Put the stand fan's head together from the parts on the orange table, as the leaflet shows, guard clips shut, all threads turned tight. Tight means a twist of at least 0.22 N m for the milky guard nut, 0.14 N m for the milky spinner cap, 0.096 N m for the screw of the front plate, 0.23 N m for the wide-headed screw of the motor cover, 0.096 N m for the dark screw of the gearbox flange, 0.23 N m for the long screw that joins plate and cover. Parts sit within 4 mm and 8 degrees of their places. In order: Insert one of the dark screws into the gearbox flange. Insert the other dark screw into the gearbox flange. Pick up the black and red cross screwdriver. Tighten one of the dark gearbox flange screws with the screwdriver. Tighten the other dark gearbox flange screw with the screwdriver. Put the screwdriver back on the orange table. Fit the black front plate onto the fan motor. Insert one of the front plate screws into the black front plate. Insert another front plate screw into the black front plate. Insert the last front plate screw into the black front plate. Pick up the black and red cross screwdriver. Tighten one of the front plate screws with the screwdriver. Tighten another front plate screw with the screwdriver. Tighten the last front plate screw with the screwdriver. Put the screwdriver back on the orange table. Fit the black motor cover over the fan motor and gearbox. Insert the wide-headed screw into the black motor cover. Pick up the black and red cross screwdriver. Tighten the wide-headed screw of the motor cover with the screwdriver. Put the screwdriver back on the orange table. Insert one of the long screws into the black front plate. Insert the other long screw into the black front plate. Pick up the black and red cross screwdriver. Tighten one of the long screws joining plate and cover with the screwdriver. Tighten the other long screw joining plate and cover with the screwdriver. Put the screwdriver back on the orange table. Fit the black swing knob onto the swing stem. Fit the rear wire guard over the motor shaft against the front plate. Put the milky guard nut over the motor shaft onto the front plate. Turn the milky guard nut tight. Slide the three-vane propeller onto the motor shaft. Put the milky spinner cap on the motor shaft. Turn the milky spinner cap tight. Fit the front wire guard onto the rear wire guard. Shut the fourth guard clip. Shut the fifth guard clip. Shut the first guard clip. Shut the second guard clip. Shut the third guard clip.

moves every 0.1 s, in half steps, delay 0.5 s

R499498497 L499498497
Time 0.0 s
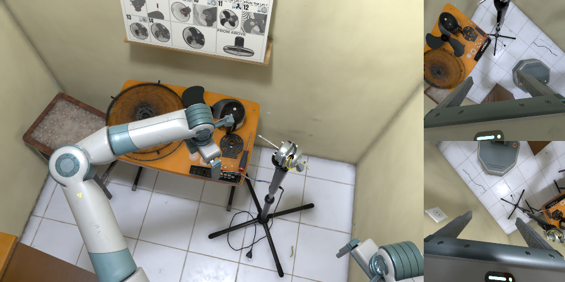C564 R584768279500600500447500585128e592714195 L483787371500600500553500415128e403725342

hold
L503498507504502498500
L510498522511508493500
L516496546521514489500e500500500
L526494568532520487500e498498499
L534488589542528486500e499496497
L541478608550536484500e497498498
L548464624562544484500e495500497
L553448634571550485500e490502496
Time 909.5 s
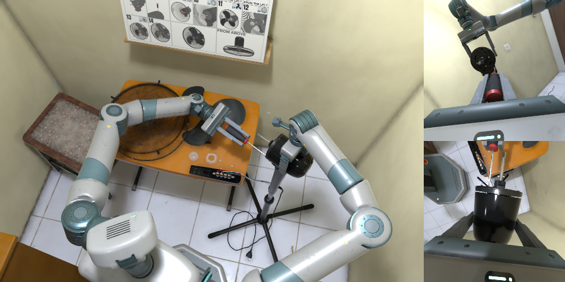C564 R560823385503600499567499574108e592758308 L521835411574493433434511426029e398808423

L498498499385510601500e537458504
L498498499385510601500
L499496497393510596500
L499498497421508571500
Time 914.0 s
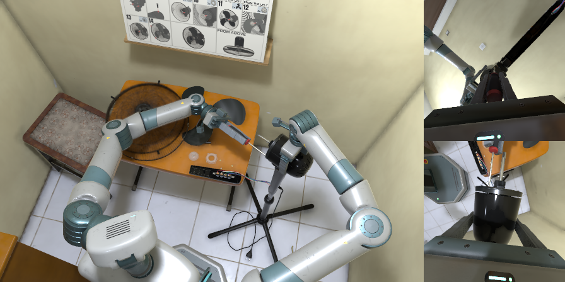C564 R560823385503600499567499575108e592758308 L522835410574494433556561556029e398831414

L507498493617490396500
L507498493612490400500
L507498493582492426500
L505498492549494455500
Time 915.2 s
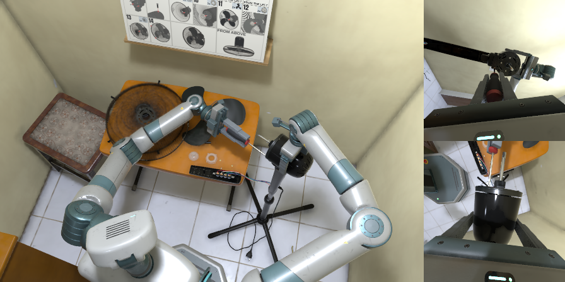C564 R560823385503600499567499575108e592758308 L522835410574493433521408532029e403845405

L489498507434506560500
L492498505406508583500
L496498502393510596500
R500498500 L498498499388510600500
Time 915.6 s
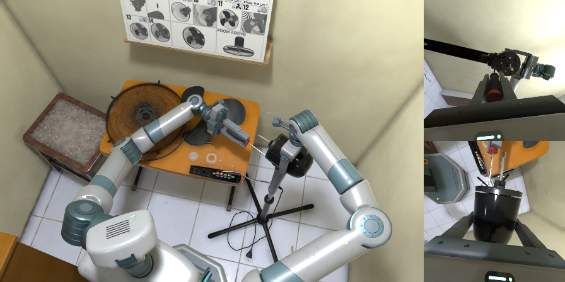C564 R560823385503600499567499574108e592758308 L522835410574493433521408532029e403845405

L498498499387510602500
L500498500387510602500e489458526
L500498500387510602500
L500498500387510602500
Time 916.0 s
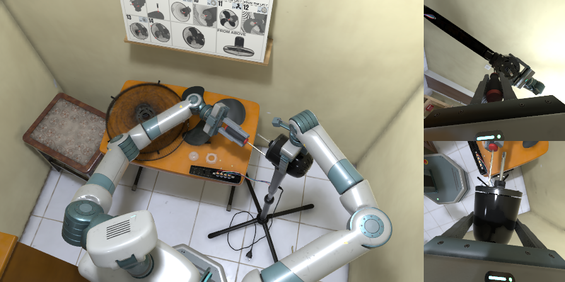C564 R560823385503600499567499574108e592758308 L520835411574493433552442563029e400840408

L497498501386510603500
L498498499386508603500e494452525
L498498499387508602500
L498500499387510602500
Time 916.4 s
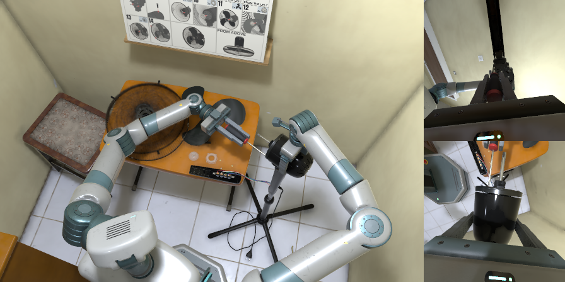C564 R560823385503600499567499574108e592758308 L521835411574493433567521572029e398834412

L500498500385510601500
L500498500387510602500
L498498499387510602500e508448521
L498500499386510603500
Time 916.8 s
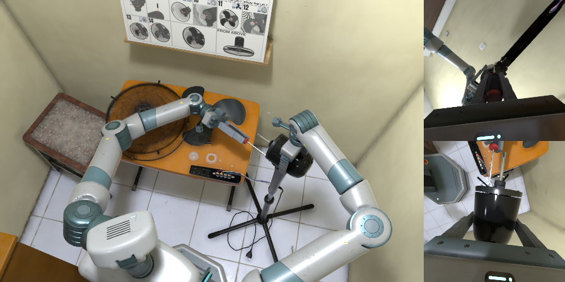C564 R560823385503600499567499574108e592758308 L520835411574494433538586534029e396827416

L498500499386510603500
L498500499387510602500
L498498499387510602500
L498498499387510602500e518448513
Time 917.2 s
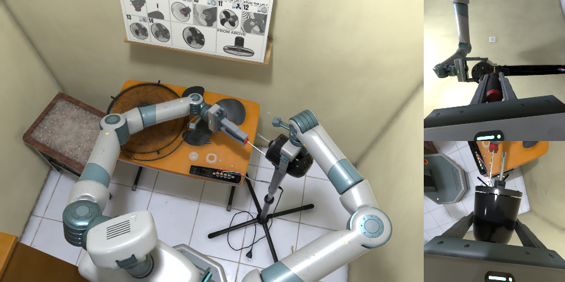C564 R560823385503600499567499574108e592758308 L521835411574493433485595474029e396820419

L498498499387510602500
L499498497387510602500
L498498499387510602500
L498498499387510602500
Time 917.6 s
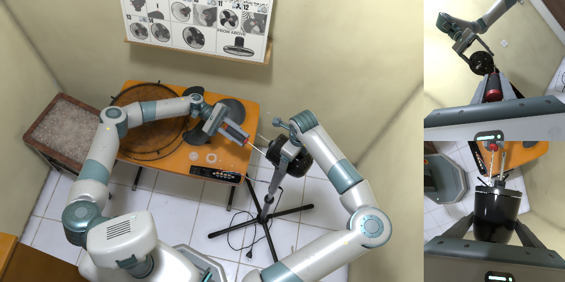C564 R560823385503600499567499574108e592758308 L521835411574494433441542431029e397812422

L498498499385510601500e529454506
L499498497385510601500
L499498497385510601500
L498498499387510602500
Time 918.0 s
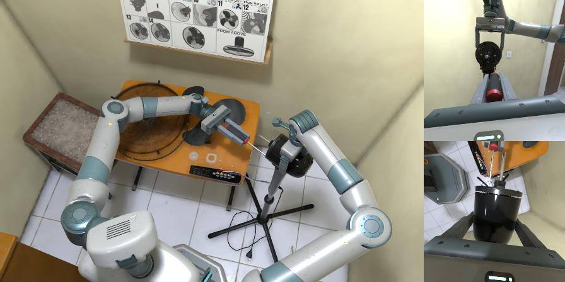C564 R560823385503600499567499574108e592758308 L520835411574494433437461433029e399804424

L498498499392510598500
L499498497421508571500
L498496499453504541500
hold
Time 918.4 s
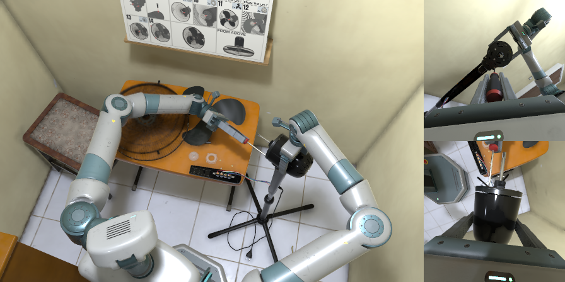C564 R560823385503600499567499574108e592758308 L520835411574493433480403487029e403797425

L498496499
hold
hold
L501498494
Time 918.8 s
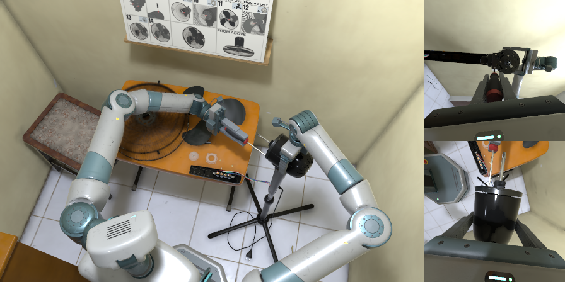C564 R560823385503600499567499574108e592758308 L520835411574494433516405526029e406792425

L505498492
L508498486
L511498486
L510498487
hold
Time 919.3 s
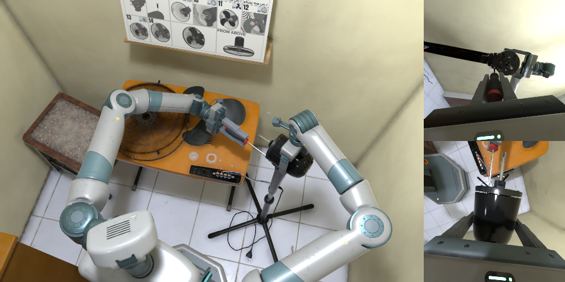C564 R560823385503600499567499574108e592758308 L520835411574494433518406529029e406792425

hold
hold
L505498492534498472500e506510499
L505498492568494441500e497520498
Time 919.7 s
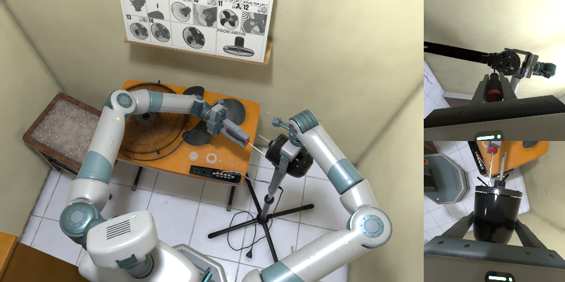C564 R560823385503600499567499574108e592758308 L521835410574493433518406529029e407792425

L505498492596492418500
L507498493608490407500
L507498493611490402500
L507500493612490400500
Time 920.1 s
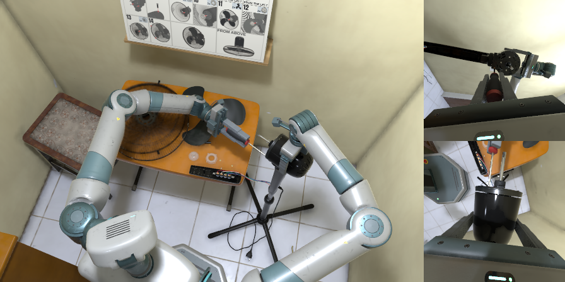C564 R560823385503600499567499575108e592758308 L521835410574493433515405527029e407792425

L507500493612490400500
L507498493614490401500
L507498493614488401500e489546491
L507498493615488399500e490544489
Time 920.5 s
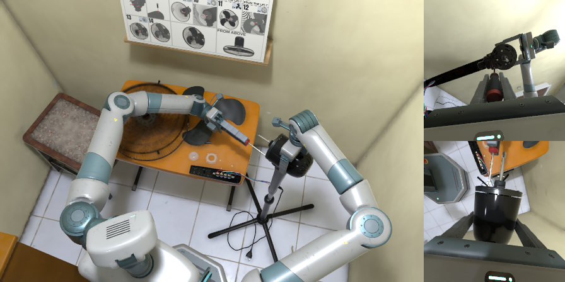C564 R560823385503600499567499575108e592758308 L522835410574494433470408476029e404797425

L507500493613488398500
L507498493615488399500
L507498493612488400500
L507498493614488401500
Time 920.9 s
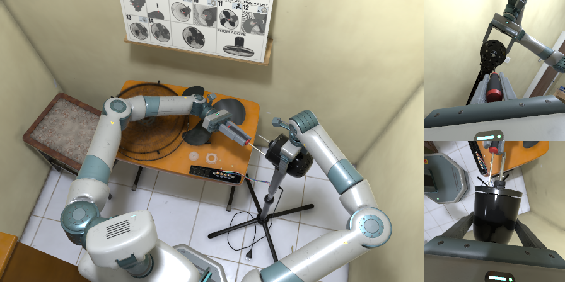C564 R560823385503600499567499575108e592758308 L522835410574494433436463433029e400805423

L507498493612488400500
L507498493613488398500e502550482
L507498493613488398500
L507498493612488400500
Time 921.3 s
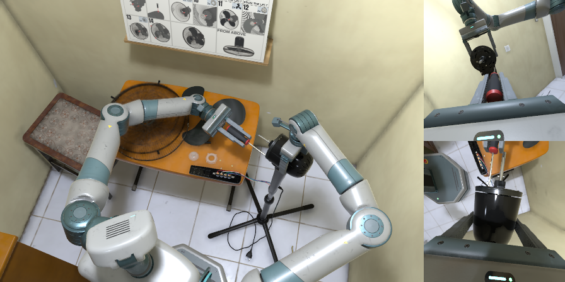C564 R560823385503600499567499575108e592758308 L522835410574494433441542431029e398812422

L507496493612488400500
L507498493612488400500
L507498493613490398500
L507498493613490398500e515548476
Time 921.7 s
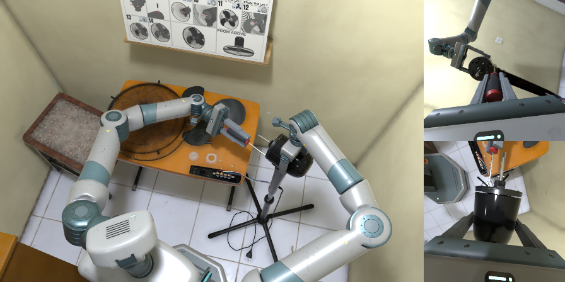C564 R560823385503600499567499575108e592758308 L522835410574493433483594472029e397819419

L507498493613488398500e515546476
L505498492612488400500
L505498492612488400500
L505498492607490404500
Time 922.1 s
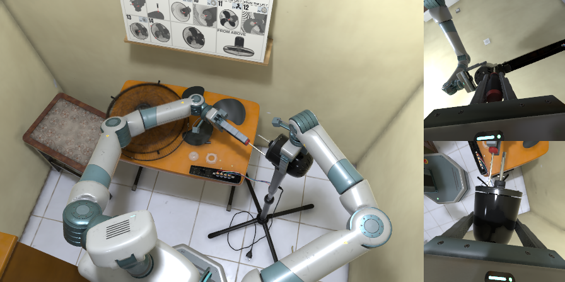C564 R560823385503600499567499575108e592758308 L522835410574494433535589530029e397827416

L505498492581492428500
hold
hold
hold
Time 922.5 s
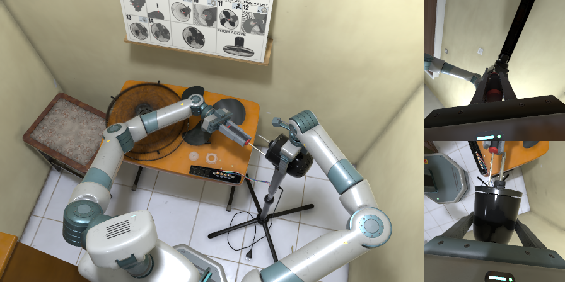C564 R560823385503600499567499575108e592758308 L522835410574494433565529570029e398834412

hold
hold
L507498493525498478500
L507498493549496455500
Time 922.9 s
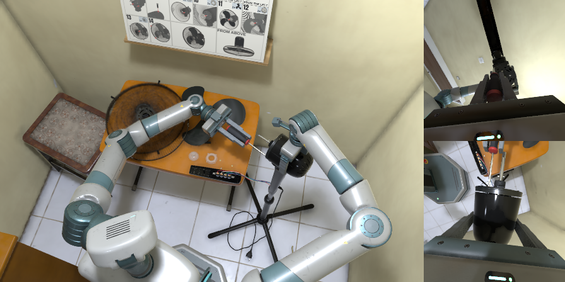C564 R560823385503600499567499575108e592758308 L522835410574494433565484574029e399838410

L505498492569494439500
L505498492576492432500e518524483
L505498492579492429500
L505498492576494432500
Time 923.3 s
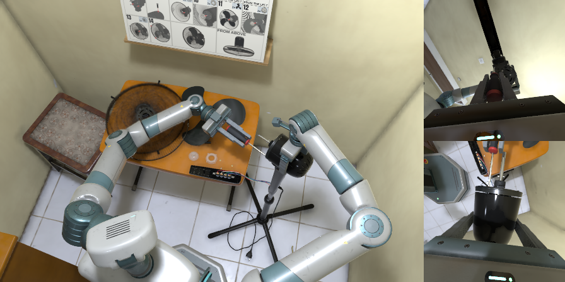C564 R560823385503600499567499575108e592758308 L522835410574494433565480574029e399838410

L507498493558496449500
hold
L505498492517498485500
hold
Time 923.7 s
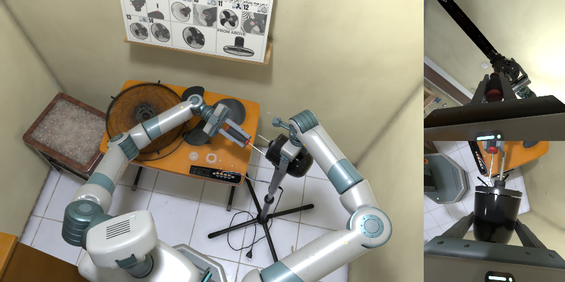C564 R560823385503600499567499575108e592758308 L522835410574494433548435559029e401842407

hold
hold
hold
L498498499
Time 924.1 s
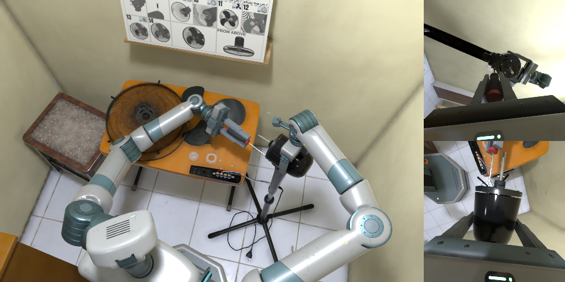C564 R560823385503600499567499575108e592758308 L522835410574493433531415542029e403843406

L492498505498500503500
L491498506470502529500
L492498505436506557500
L496498502411508579500
L497498501399508590500
L497498501395508592500e486462527
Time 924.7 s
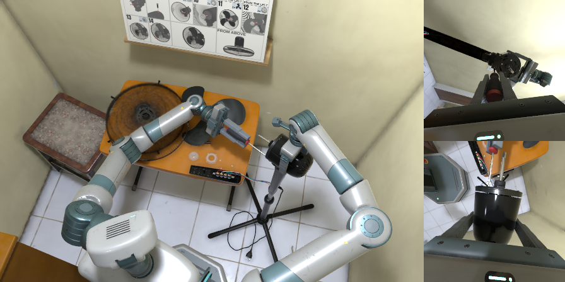C564 R560823385503600499567499574108e592758308 L522835410574493433530414541029e402844405

L498498499394510594500
L498498499393510596500
L500498500393510596500
L500498500393508596500
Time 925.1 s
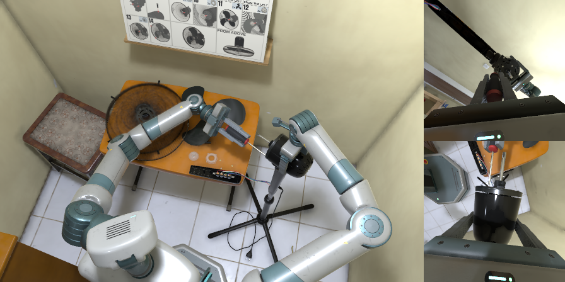C564 R560823385503600499567499574108e592758308 L521835410574494433559460570029e400840408

L499500502393508596500
L500498500393508596500e497454524
L498498499398510592500
L498498499425506567500
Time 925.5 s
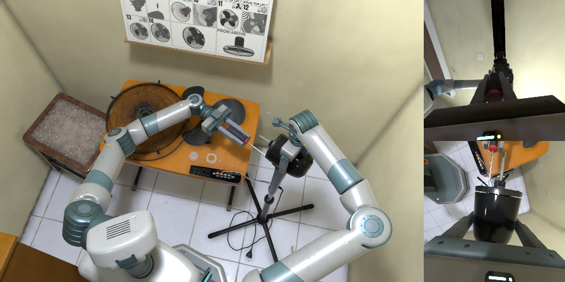C564 R560823385503600499567499574108e592758308 L521835410574493433566527570029e398834412

L497500501457504539500
hold
hold
hold
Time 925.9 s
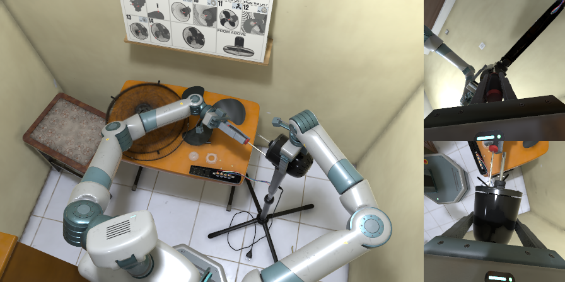C564 R560823385503600499567499574108e592758308 L521835411574493433538587533029e397828415

hold
L498498496
hold
L498498496
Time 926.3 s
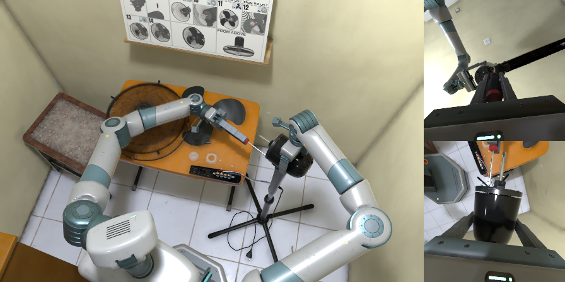C564 R560823385503600499567499574108e592758308 L521835411574493433522596515029e396825417

hold
hold
L500498496
L503496492
L507496488
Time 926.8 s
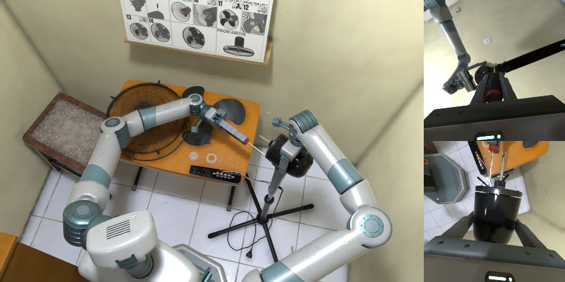C564 R560823385503600499567499574108e592758308 L521835411574493433522596515029e396825417

L512496484
L513496487
hold
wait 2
L500498496
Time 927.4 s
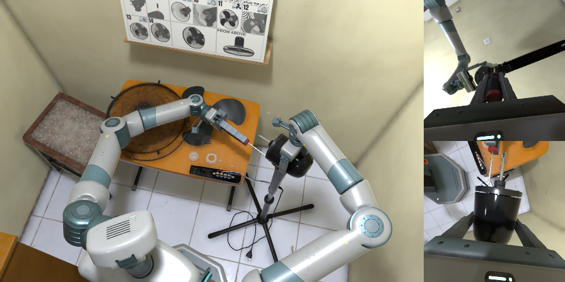C564 R560823385503600499567499574108e592758308 L521835410574493433522596515029e396825416

L494498501
L493498503
L493498503
hold
hold
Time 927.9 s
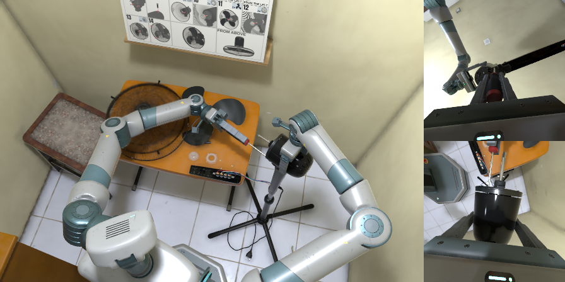C564 R560823385503600499566499575108e592758308 L521835410574494433522596515029e396825416

hold
hold
hold
L501498498
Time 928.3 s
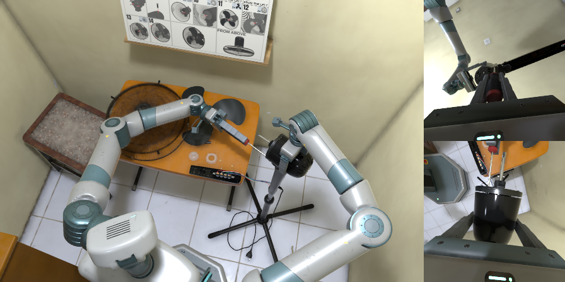C564 R560823385503600499567499574108e592758308 L521835410574493433522596515029e396825416

L502498497
L507498493
L508498491
L508498491
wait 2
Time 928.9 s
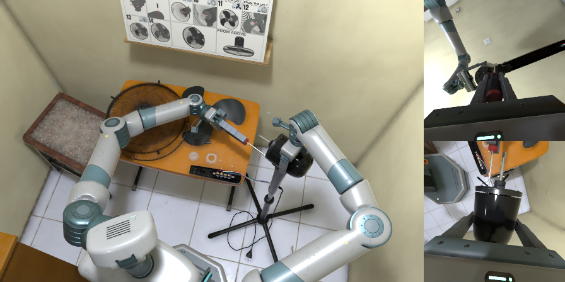C564 R560823385503600499567499574108e592758308 L521835410574493433522596515029e396825416

L504498493
L508498491508500495500
L508496491535496470500
L508496491569494439500
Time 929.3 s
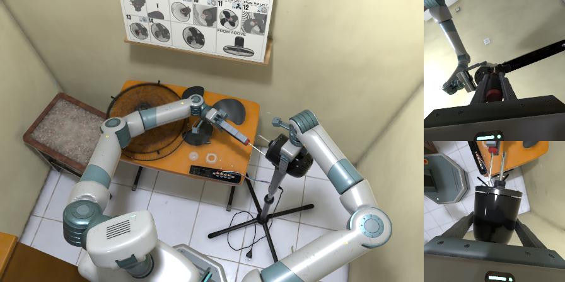C564 R560823385503600499567499574108e592758308 L522835410574493433522596515029e396826416

L506496490595490416500e512538481
L506498490607490404500e514544478
L506498490613490398500e516546475
L506498490617490396500e521548473
L507496488618490394500e522546472
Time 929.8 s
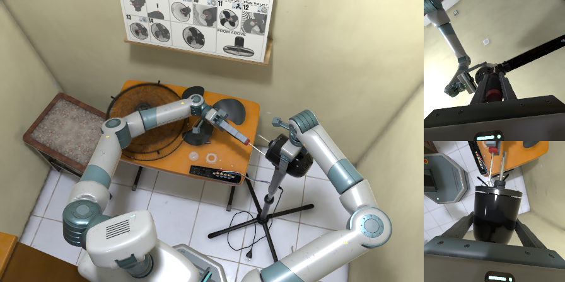C564 R560823385503600499567499575108e592758308 L522835410574494433534590529029e397827416

L507498488612490400500
L507498488582492426500
hold
hold
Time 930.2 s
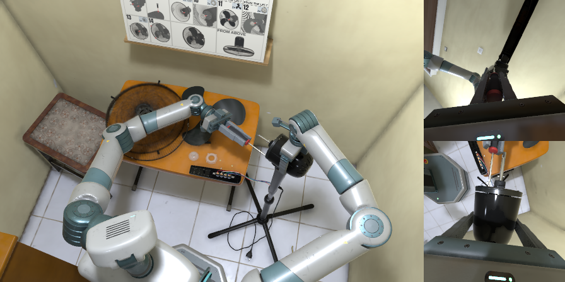C564 R560823385503600499567499575108e592758308 L522835410574494433565532569029e398834412

hold
hold
hold
L508496491536498468500
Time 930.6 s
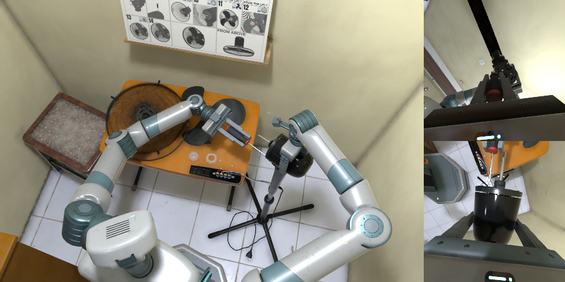C564 R560823385503600499566499575108e592758308 L522835410574494433562468572029e399839409

L509496489570494437500
L507498488597492412500
L507498488603492406500
L507498488579494429500
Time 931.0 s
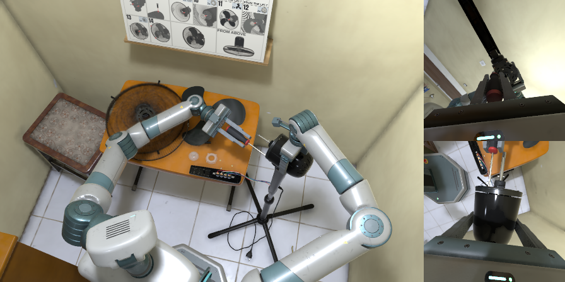C564 R560823385503600499566499575108e592758308 L522835410574494433561464571029e399839409

L507498488548496457500
hold
hold
hold
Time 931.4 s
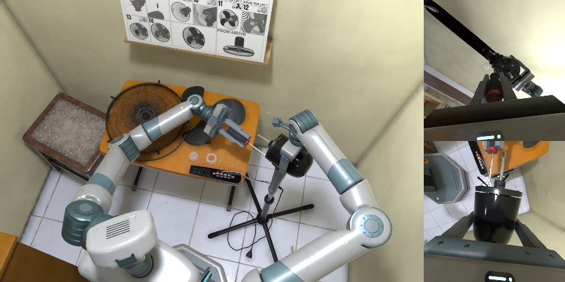C564 R560823385503600499566499575108e592758308 L522835410574494433532416543029e402844406

hold
L497498498
L486498508498500503500
L475500517469504528500e485478517
